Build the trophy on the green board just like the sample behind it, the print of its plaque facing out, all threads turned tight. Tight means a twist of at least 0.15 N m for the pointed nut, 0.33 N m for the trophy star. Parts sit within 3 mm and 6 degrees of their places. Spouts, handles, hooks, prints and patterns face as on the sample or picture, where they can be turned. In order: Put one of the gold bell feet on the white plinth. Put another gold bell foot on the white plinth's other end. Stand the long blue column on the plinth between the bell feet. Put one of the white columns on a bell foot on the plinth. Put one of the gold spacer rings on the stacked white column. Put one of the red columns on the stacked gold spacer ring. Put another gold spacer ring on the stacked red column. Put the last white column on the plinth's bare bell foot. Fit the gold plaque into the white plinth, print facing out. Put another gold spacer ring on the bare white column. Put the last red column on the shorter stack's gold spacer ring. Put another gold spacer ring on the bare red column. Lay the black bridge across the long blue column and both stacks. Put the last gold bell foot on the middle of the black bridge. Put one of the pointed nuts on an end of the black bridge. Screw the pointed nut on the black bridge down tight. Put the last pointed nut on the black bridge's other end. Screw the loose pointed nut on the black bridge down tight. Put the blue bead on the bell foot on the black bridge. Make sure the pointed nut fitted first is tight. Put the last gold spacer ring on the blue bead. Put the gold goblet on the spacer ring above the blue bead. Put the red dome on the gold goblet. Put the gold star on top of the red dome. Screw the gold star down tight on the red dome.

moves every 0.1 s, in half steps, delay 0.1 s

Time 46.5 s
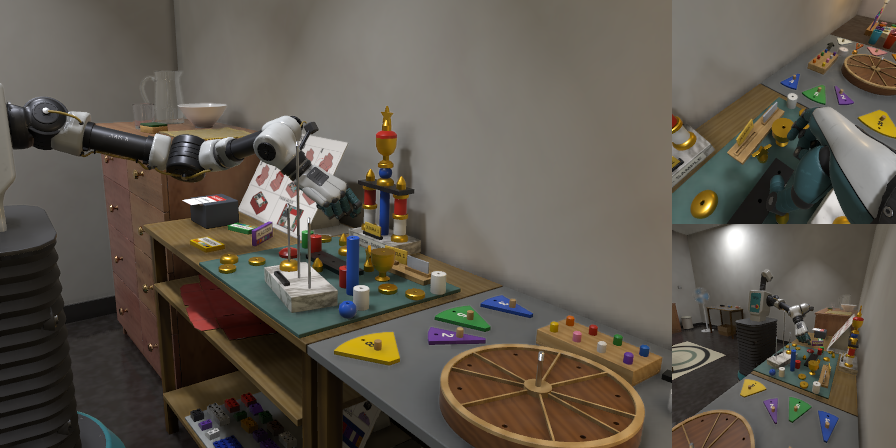C516 R508590578530586542578503438033t515513609i515580611m506544574r490540566l479539560e411564619

hold
hold
hold
hold
hold
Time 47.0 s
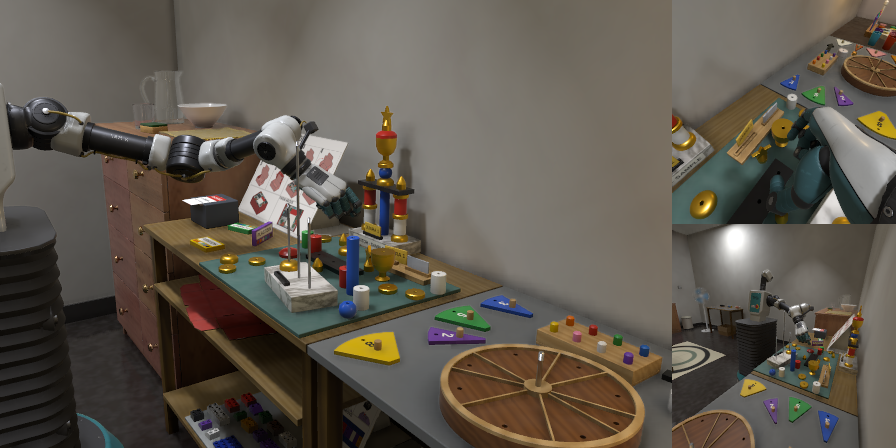C516 R507590578530586541578503438033t515513609i515580611m506544574r490540566l479539560e410564618

hold
hold
R501510525501488499500
R504528548501476499500
R507544572503466497500
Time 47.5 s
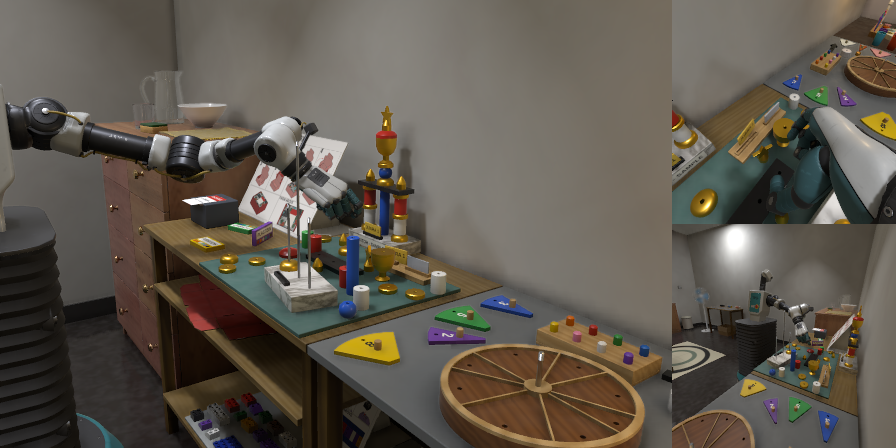C516 R508592582527586544583503444033t515513609i515580611m506544574r490540566l479539560e410565619

R508550582503462494500
R509556590503460494500
R509560590504460496500
R506566590506462497500
R502570586506464497500
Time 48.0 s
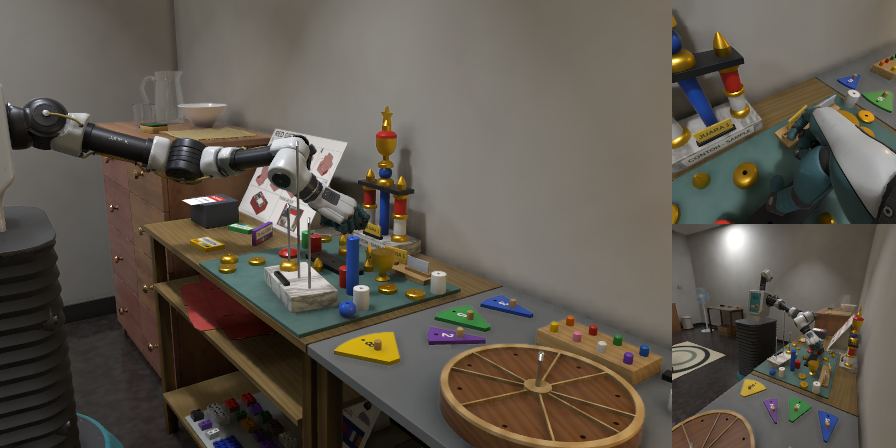C516 R510607604514584553596501474033t515513609i515580611m506544574r490540566l479539560e409567619

R501562578504468496500
R501552561503474497500
R500528535
R496510513
R496496504501500499500
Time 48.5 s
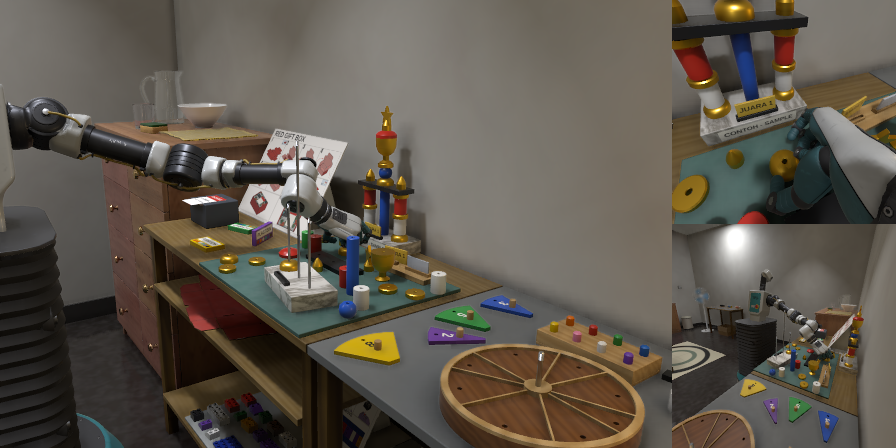C516 R511619617505582557600500491033t515513609i515580611m506544574r490540566l479539560e409569616

hold
hold
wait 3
R494494500
hold
hold
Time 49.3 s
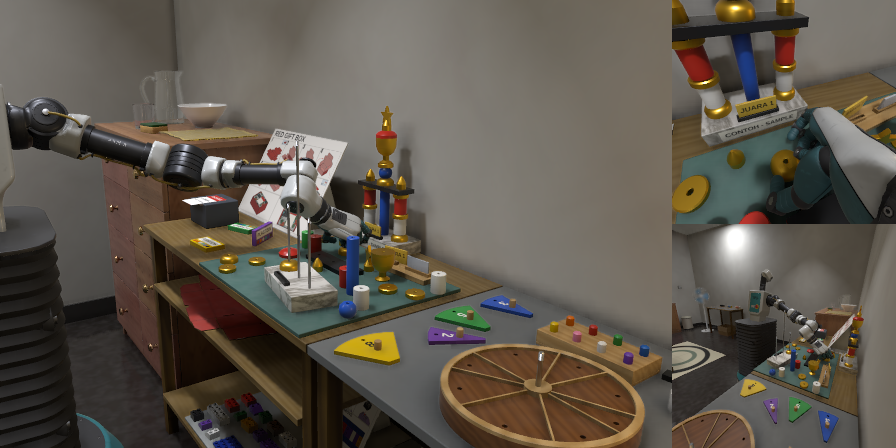C516 R511618617505582557600500491033t515513609i515580611m506544574r490540566l479539560e409569616

hold
R496510499
R494524497
R494528497
R496520499500500500500
R494508500
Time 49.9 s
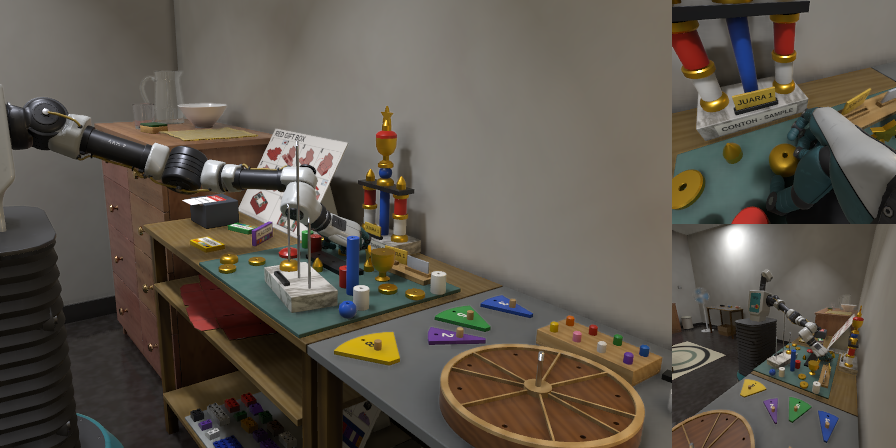C516 R511624616505582557600500491033t515513609i515580611m506544574r490540566l479539560e409571614

hold
R496496502500500500500
hold
hold
hold
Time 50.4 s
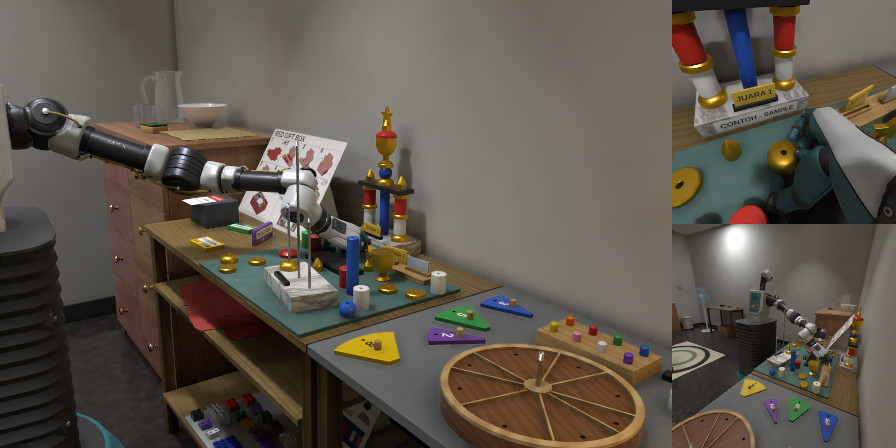C516 R511624616505582557600500491033t515513609i515580611m506544574r490540566l479539560e409571613

hold
R496496502t501506498i501495497
R496498502
hold
R496500502t500503499i500494499
Rt500504499i500495500
R494498503t500501500i500499500
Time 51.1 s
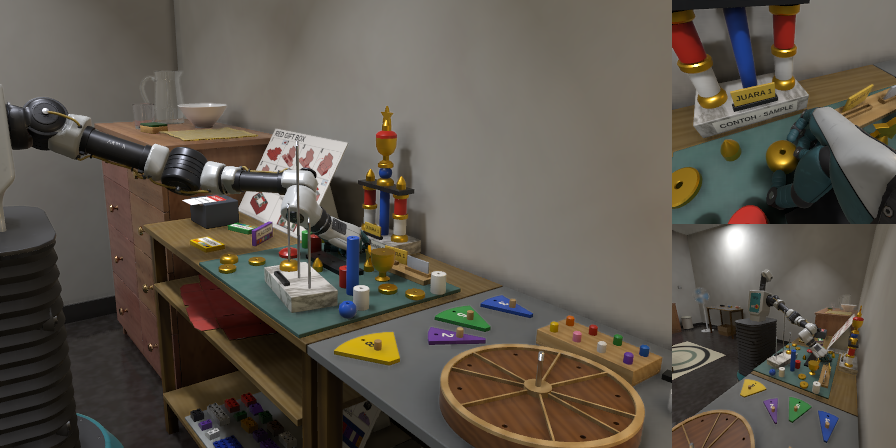C516 R511625616505582557600500491025t516519607i516575608m506543574r490540566l479539560e409571613

Rt500502499i500499499r500500499l500500499
Rt500503499i501497498m500500498r500500497l500500498
Rm500500497l500500497
R497482497t500503499m500500497r500500497
R497456489500502500500t500504499i500496499m500500497r500500497l501501497
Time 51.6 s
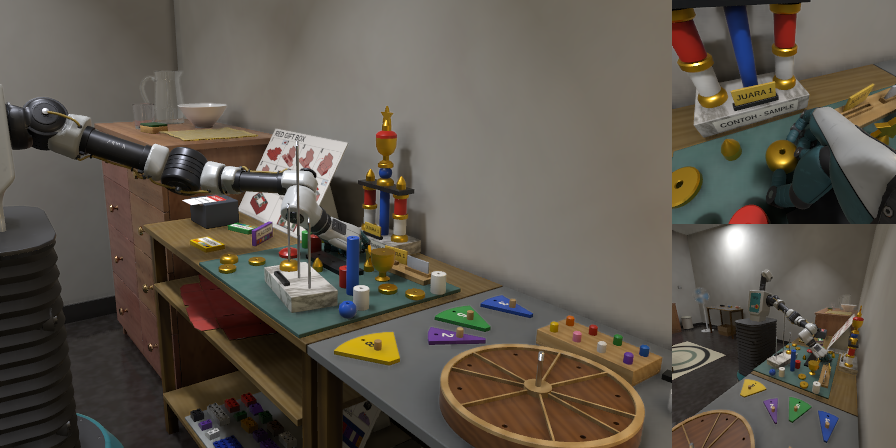C516 R510625616505582557600500491023t517520606i517573607m506544571r490540563l479539557e409571613

R500426473500506500500i500495499m500500497r500500497
R501406458500508500500t500505499m500500497r500500497l501501498
R502398445500510500500i501494499m500500497r500500497l500500498
R504396438499512499500t500503499i501496499m500500497r500501498l500500498
R501398435500514500500m500501498l500501499
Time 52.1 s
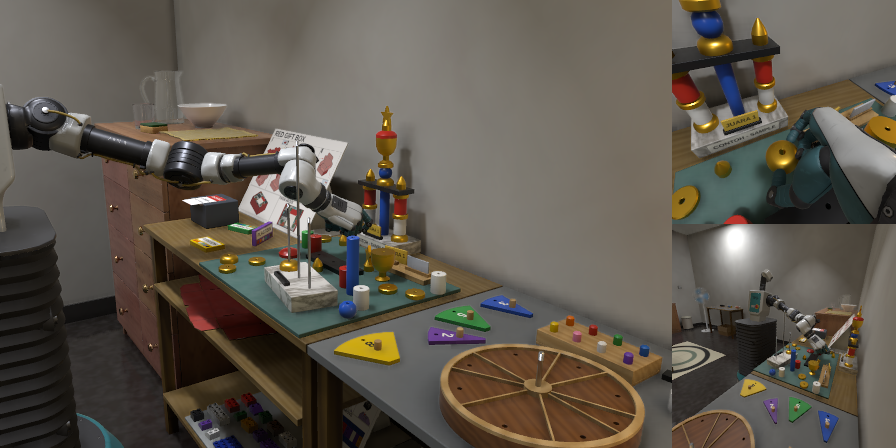C516 R512604606509582556599500484023t517520607i517573607m506544566r490540559l479540553e411567613

R499398434500514500500i500497499r500502500
R496400434500514500500m500500501
R493400434500516500500
R489400435500516500500
R485400437501516499500
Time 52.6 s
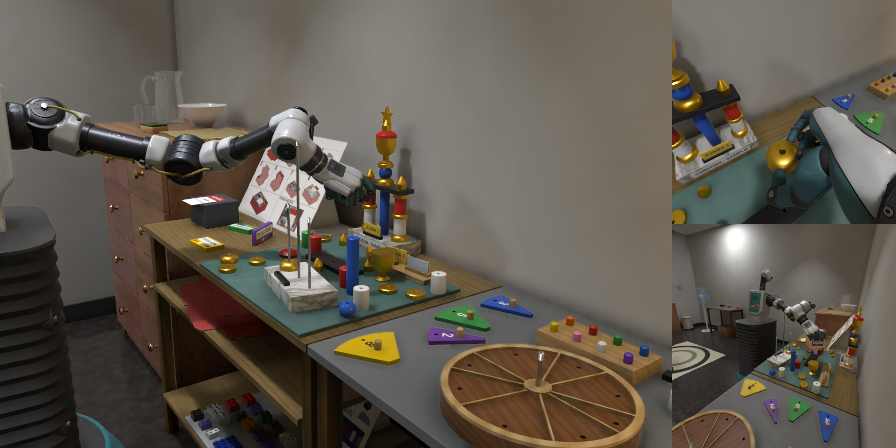C516 R512580589516582555596500472023t517520606i516574607m506544567r490542559l479541553e413562605

R481400436501516499500
R477402434500516500500
R472406430500518500500
R469410427500518500500
R465416423500518500500
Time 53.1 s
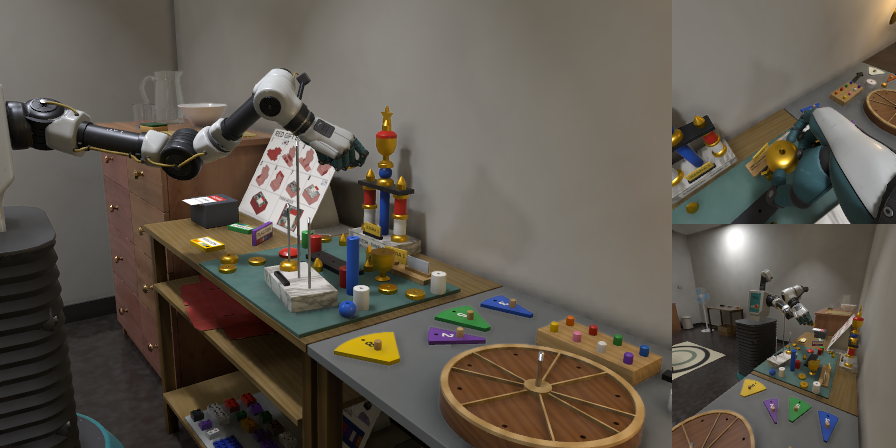C516 R507558572524582552591500458023t517520606i516574607m506544567r490542559l479541553e414557595

R462422418499516499500
R457432411500518500500
R454440405500520500500
R451456405500520500500
R451474405501522499500
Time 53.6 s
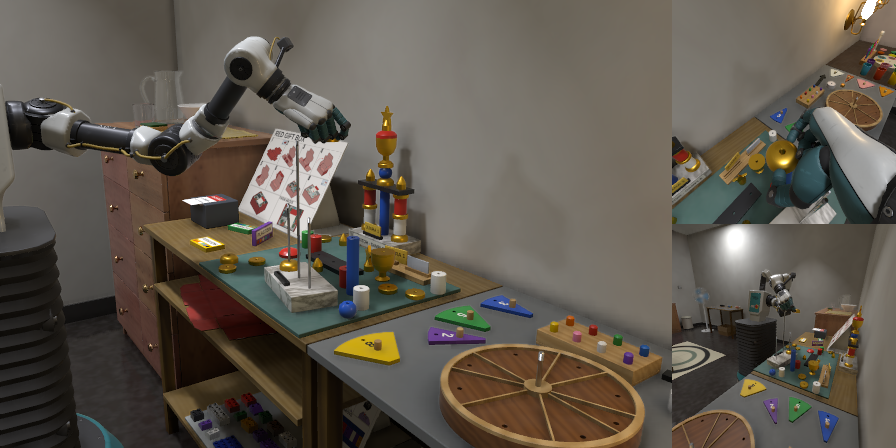C516 R498542550532582547583500444023t517520606i516574607m506544567r490542559l479541553e413553580

R456500415500522500500
R464526430500522500500
R470556450500522500500
R478584465500522500500
R487604479499524499500
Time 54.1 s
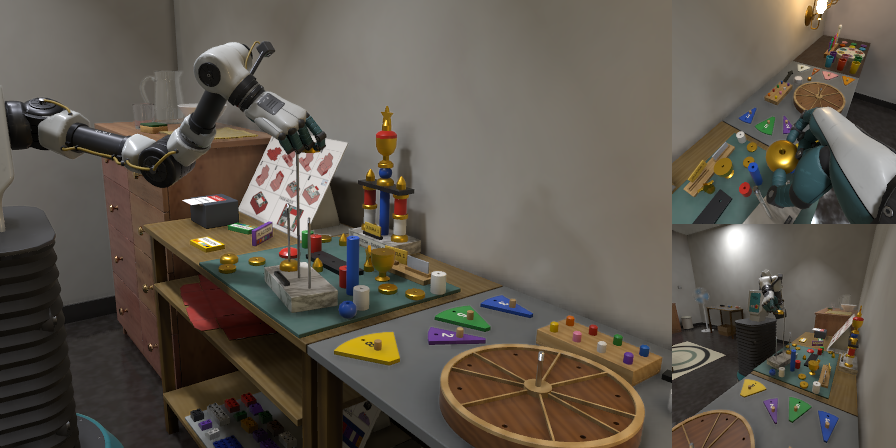C516 R490551534541582541571500429023t517520606i516574607m506544567r490542559l479541553e410562577

R495612490500522500500l500500501
R503606500500520500500i501496499
R507590504499518501500
R506564505499514501500
R504530504
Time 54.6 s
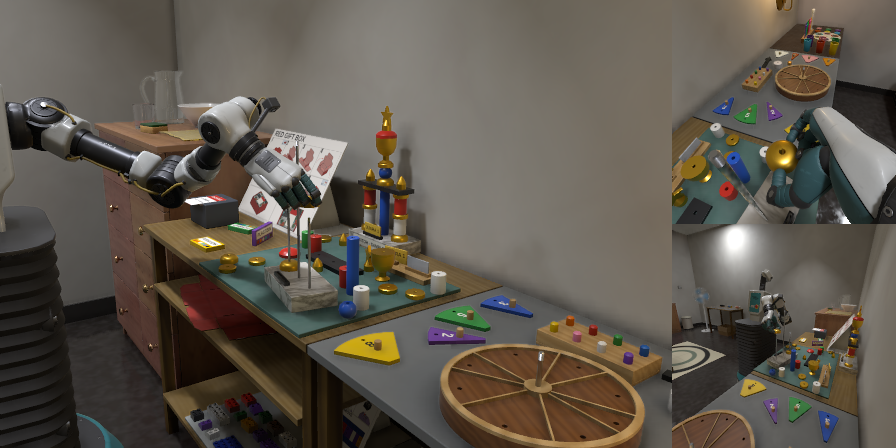C516 R491576533547582534558500419023t517520606i517574607m506544567r490542559l478541554e409573590

R499506501i500496499
R497496500
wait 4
R499496501
hold
hold
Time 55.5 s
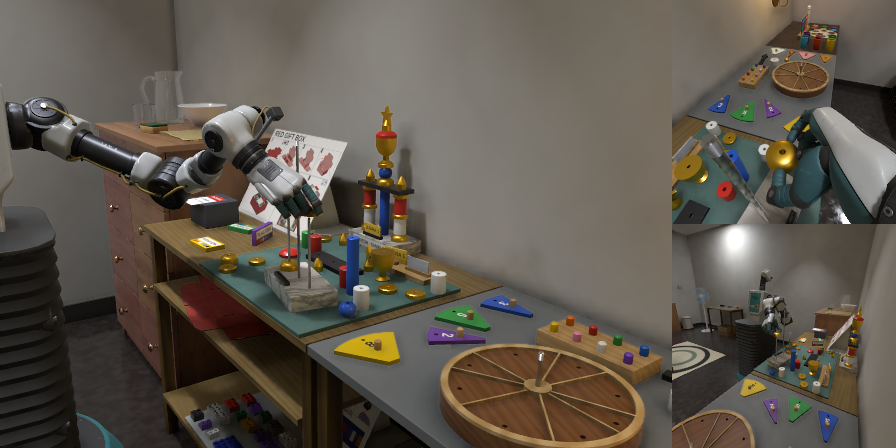C516 R492577533547582533558500418023t517520606i516574607m506544567r490542559l478541554e409574591

hold
R494502497501500496500
R491512495
R491526495501502496500
R496540496
R497562500
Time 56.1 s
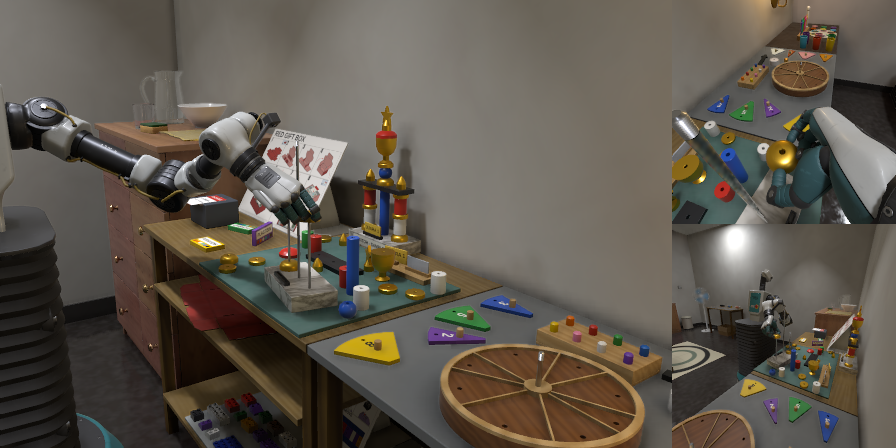C516 R491582532549581533557499418023t517520606i516574607m506544567r490542559l478541554e408577592

R497580500
R497590500
R497594500
R497590500
R499586501
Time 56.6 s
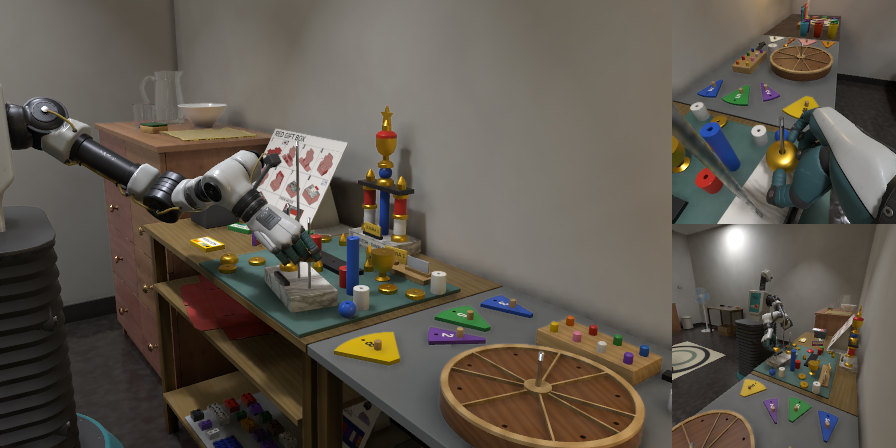C516 R491604532549581533557499418023t517520606i516574607m506544567r490542559l478541554e404585595

R497566500
R497546500
R497518500
hold
hold
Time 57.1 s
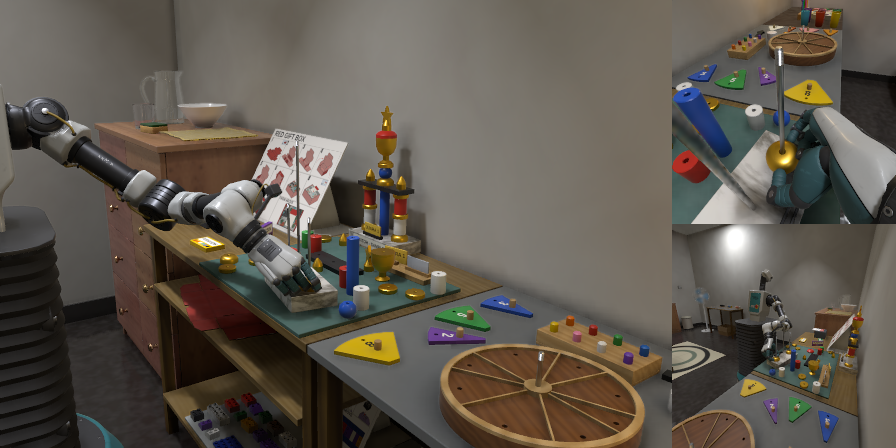C516 R491615532549581533557499418023t517520606i516574607m506544567r490542559l478541554e401588595

hold
R499496501t500501500i500498500
R499498501t501500500i500499500
R497496500t499498500i500502500
R497490500t499496500i500504499
R494476497t499493503i499507503m500500502r500499502l500499501
R491460497499502501500t499494503m500500505r500500502l500500502
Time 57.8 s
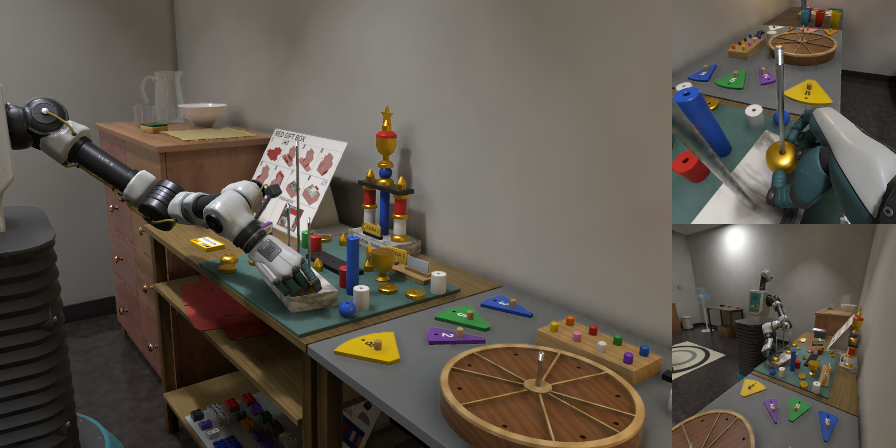C516 R491615532549581533557499418028t516517607i516576607m506544567r490542559l478541554e402588595

R484438493t499497503i499503503m500500506r500500502l500500502
R481424491497504503500r500500502l500500502
R480426489m500500503
R483440492499504501500r500500502l500500502
R489464495r500500502
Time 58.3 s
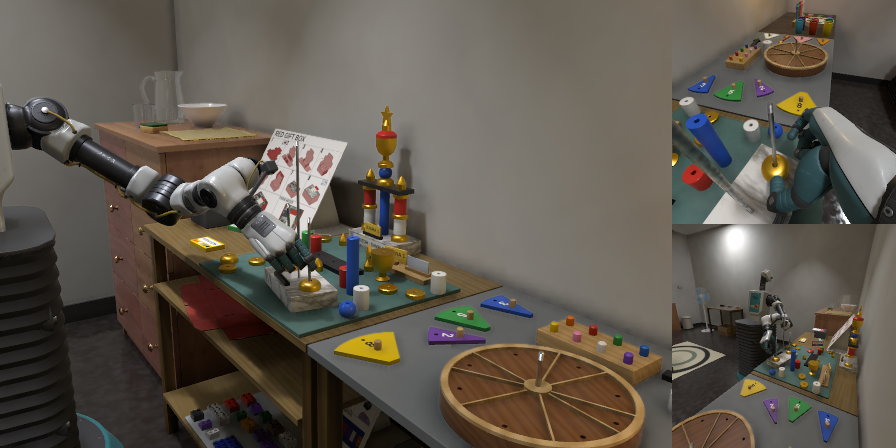C516 R488600529548582531555499416034t515513610i515581611m506544573r490541562l478540557e404584595

Rl500500501
Rr500500502
Rr500499502l501498502
hold
Ri500501502l501499501
Rt501496506i499506508
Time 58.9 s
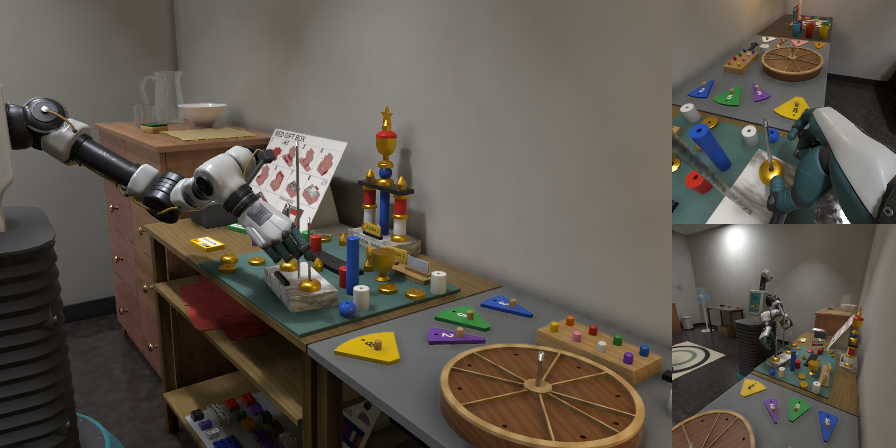C516 R487598529549582531554499416034t515513610i515581611m506544574r490540566l479539560e404583595

Rt503488512i499515513
Rt501480512i500520510
Rt498480507i501516505
Rt501486501i501509500
Rt499494500
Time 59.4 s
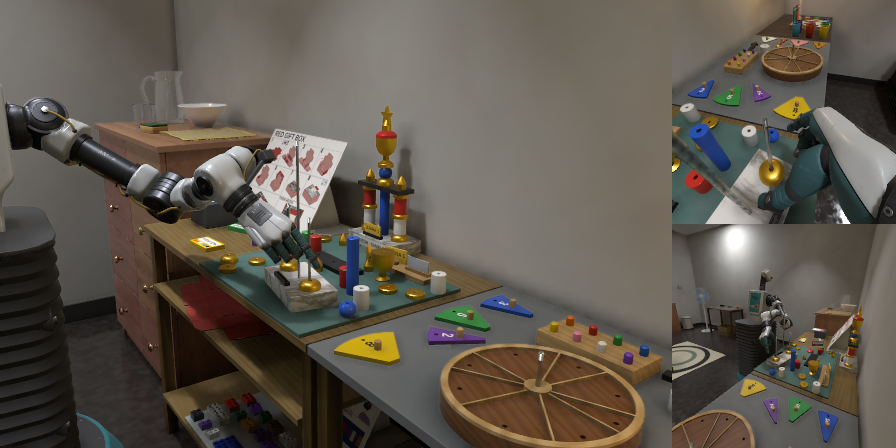C516 R487598529548582531554499416069t516490623i515605624m506544574r490540566l479539560e404583595

hold
hold
hold
R503464503499500501500t499517502i500489502
R513430504
R526402505497502503500t500515501i500487501
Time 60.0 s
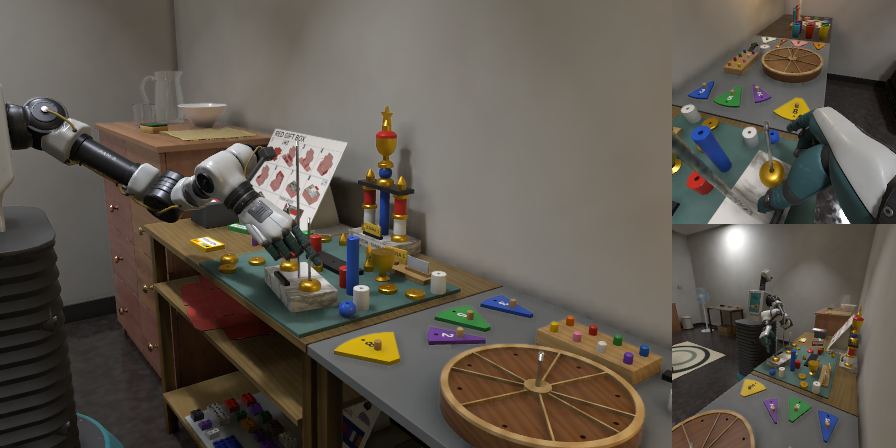C516 R488592529548582530554499416055t515500625i515597626m506544574r490540566l479539560e406581594

R536398506496504507500t500510500i500489500
R547396508495506509500t500510500i500490500
R554398512493506510500t500511500i500489500
R560404523493508513500t500503500i500490500
R563414535492512514500t500502500i500496500
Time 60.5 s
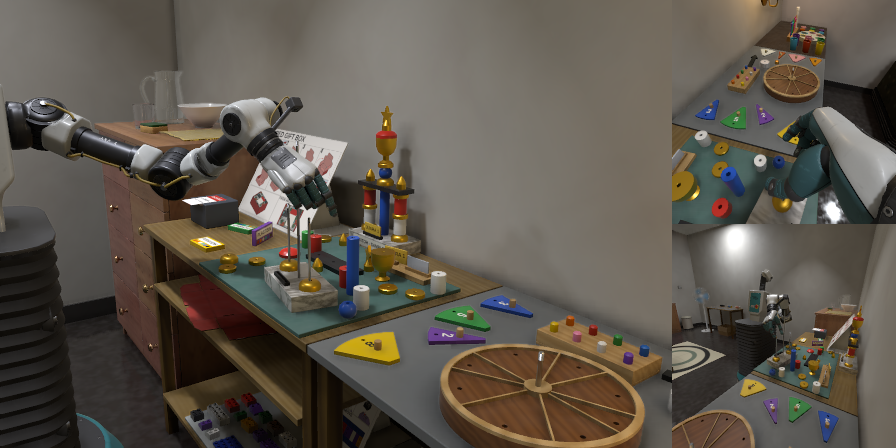C516 R501569531542587524550500414032t515515625i515580626m506544574r490540566l479539560e412563586

R561432549492514514500t500501500i500496500
R554454559492514512500
R542484561495516509500i500496499
R532512557497516506500t501510498i501489498m500500498r500500498l500500498
R519544547499516504500t500502500i500501500m500500501r499500500l500501500
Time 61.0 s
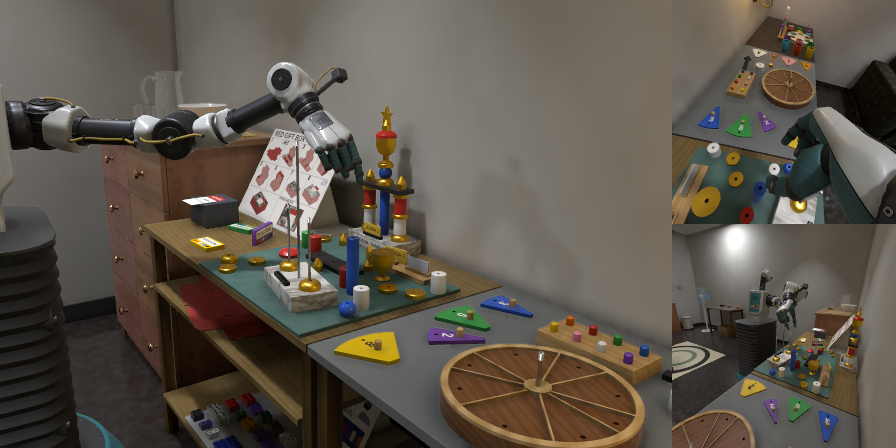C516 R513561544535592515539500408026t515517625i515573625m506544573r490540566l479539559e415543587

R508566535499514504500i500503501m500500501l500500501
R496590521500514503500r500500501l500500501
R488598508499512501500t500498500
R481594496500510500500
R481576491500508500500
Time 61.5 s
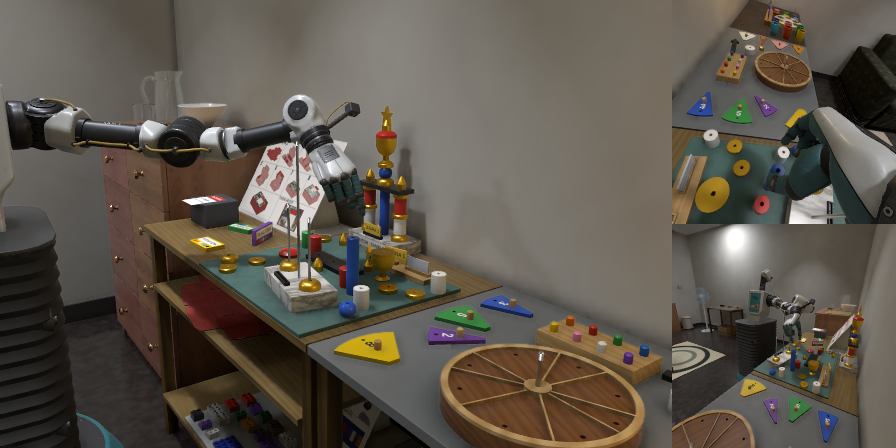C516 R514582548534593510528500404027t515517625i515576626m506544574r490540566l479539560e415553593

R486544492500506500500
hold
hold
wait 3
R493496502
R492496500
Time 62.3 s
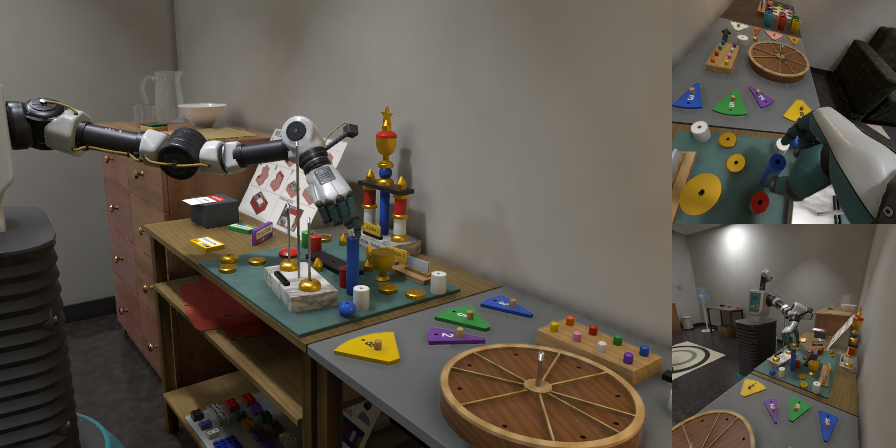C516 R513588547535593509526500403028t515517625i515576626m506544574r490540566l479539560e414557594

hold
hold
hold
R497516503t500506500i499494500
R499534501
R497540500t500506500i500493500
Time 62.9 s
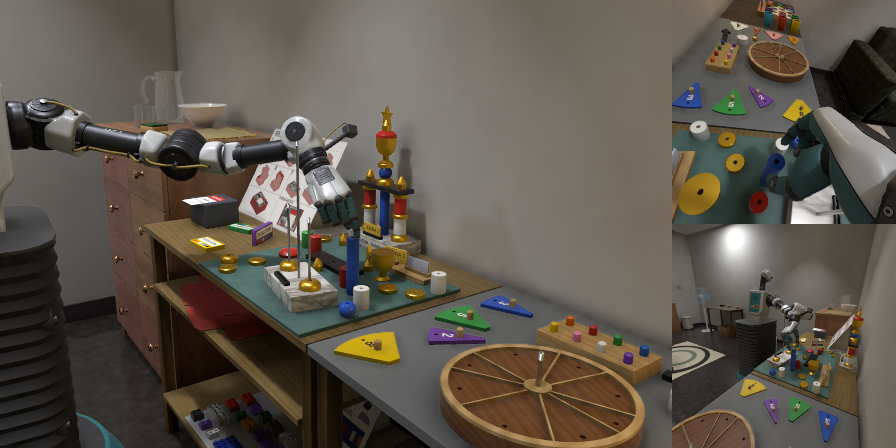C516 R512590547535593509526500403024t515519625i515574626m506544574r490540566l479539560e414558594

R496528502t500505500i500493500
R496514502t500505500i500493500
Rt500505500i500493500
R494496500t500505500i501492500
Rt500502499i500496499
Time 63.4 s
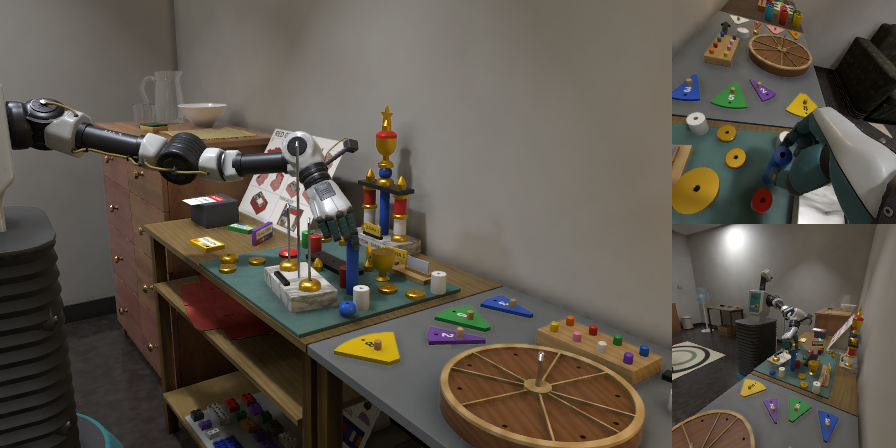C516 R513596547535593509526500403013t515526625i515565626m506544574r490540566l479539560e414560594

Rt501509498i502490497m500500499r500500499l500500499
Rt502517495i503484494m500500497r500500497l501500497
Rt502522493i503480492
R496478502m500500497r500500497
R497450506t502519494i503483494m500500497r500500497l501500498
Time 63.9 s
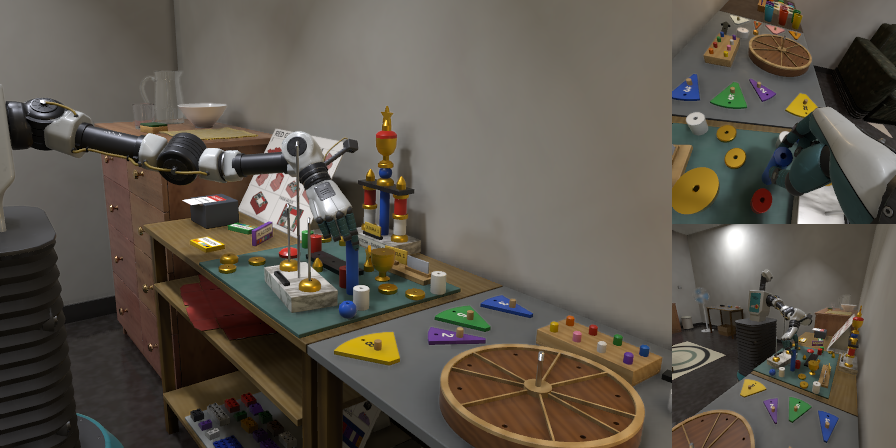C516 R513596547534593509526500403010t515528624i515562625m506544572r490540563l479539557e414560594

R500420511t501512497i502489497m500500497l500500498
R503402517500502500500t501510498i502491498m500500497r500500497l500500498
R501392520500504500500i501490497m500500497r500500497l500500498
R495386520m500500497l500501498
R482388519500502500500m500500497r500501497l500501498
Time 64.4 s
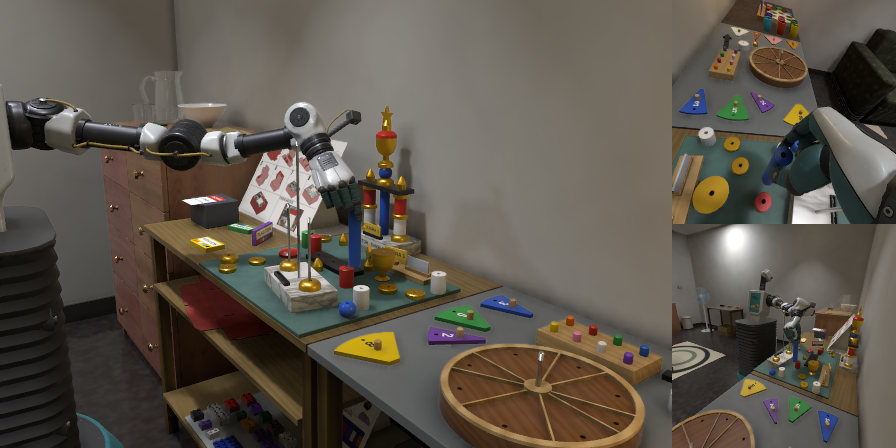C516 R514576550535593509524500403011t515528624i516563626m506544567r490540559l479539554e415548594

R472388515500502500500
R461392510500504500500m500500497l500501498
R455394504m500501498r499501499
R451394503
R452396502500502500500
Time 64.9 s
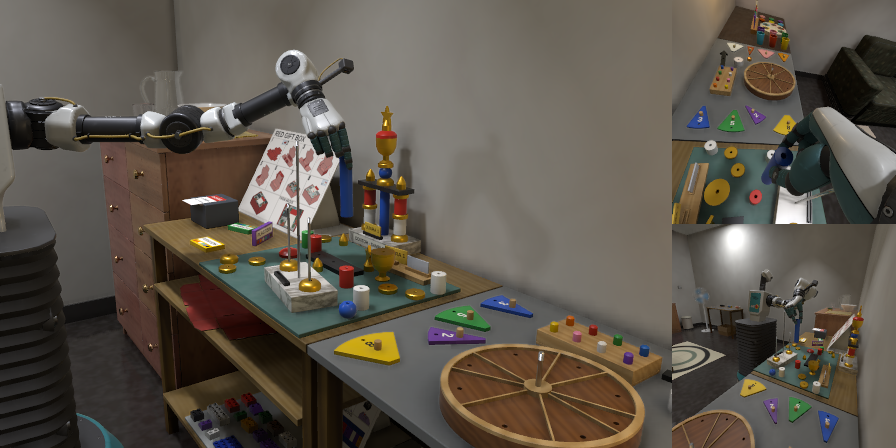C516 R507550552535593508522500402011t515527624i516563626m506545563r490541557l478541551e416542595

R453394500m500500499r500502499l500501500
R455392499500504500500
R455394496
R453396495500504500500
R450408489
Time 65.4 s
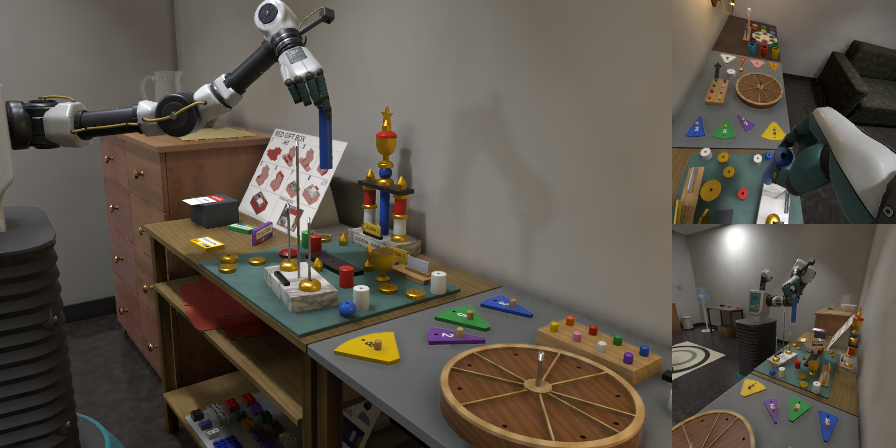C516 R497525552535593507520500402011t515527624i516563626m506545562r490543556l478542551e415530590

R447424483500502500500
R448454476500502500500
R452482475
R464502477
R478504488
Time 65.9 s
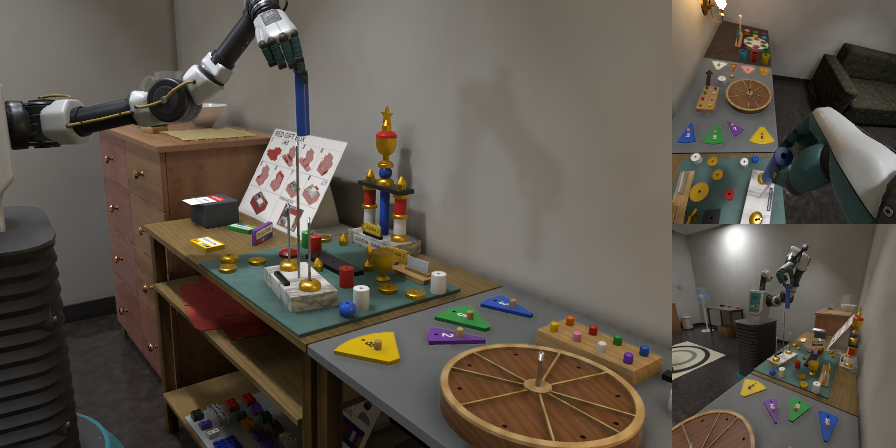C516 R485513547536593506518500402011t515527624i516563626m506545562r490543556l478542551e414529586

hold
R496496502
hold
hold
R500502500500502503500t503511497
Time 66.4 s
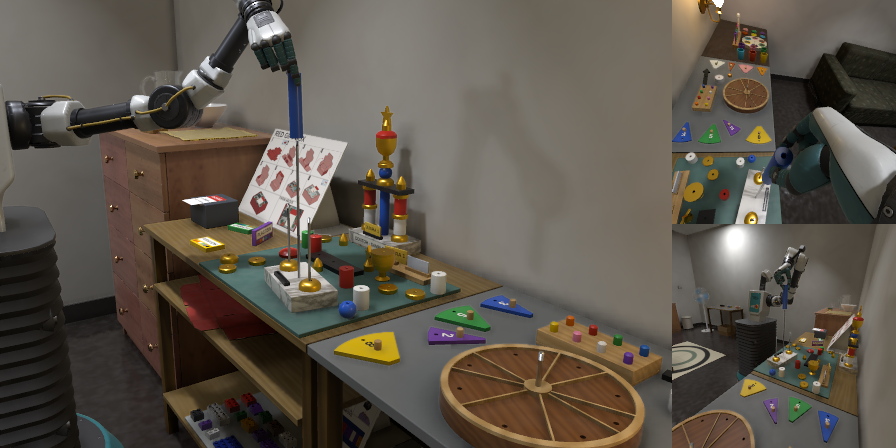C516 R484514546535593506518500402011t515527624i516563626m506545562r490543556l478542551e414530586

R501510501502502504500
R501522501
R499536501
R499560501t499511497
R500584500t498512497i501489497
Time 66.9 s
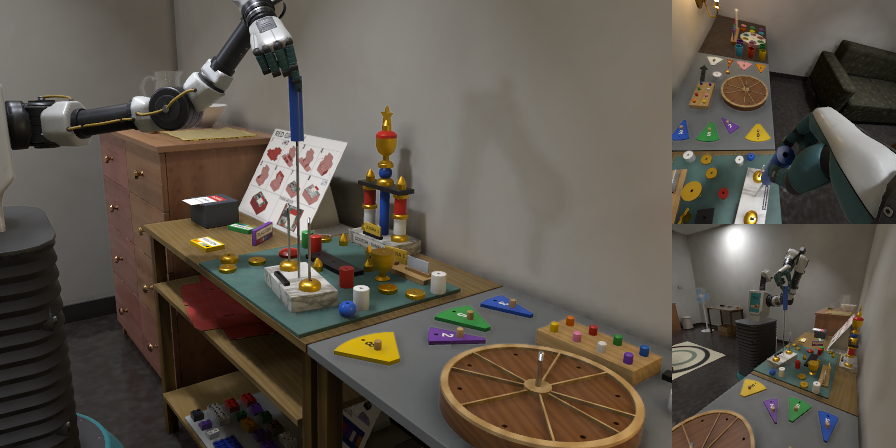C516 R484519546534594506517501401007t518530624i516560625m506545562r490543556l478542551e415535588

R500592503t498504499i500495498
R496602502t496505499i501496499
R497600503t497507498i501494498
R494594503t498509497i501493497
R494590503t499510497i501491496
